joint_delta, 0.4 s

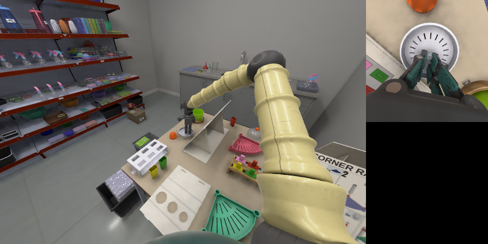R joints 124 32 23 90 128 49 -40, 818 -353 33, 1 0 -100, 91 -42 1, 11. Torso joints 612. Base. Camera 132 -34 657, 76 -30 -58, -37 -93 0

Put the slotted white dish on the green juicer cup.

R551505501505521545487497 B500500500
